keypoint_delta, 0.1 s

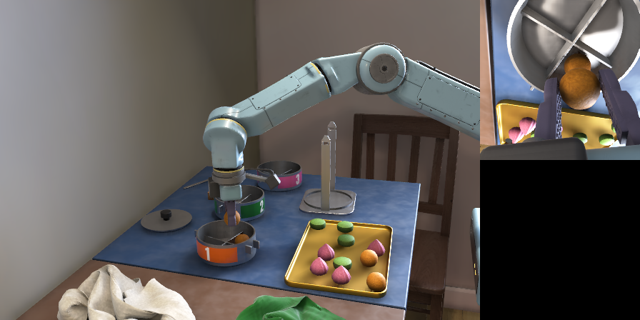R -38 475 1028, 0 100 0, -15 0 99, 34. Camera 566, -1 32 95, 100 4 0

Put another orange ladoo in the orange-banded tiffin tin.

R470499496497500504499500495
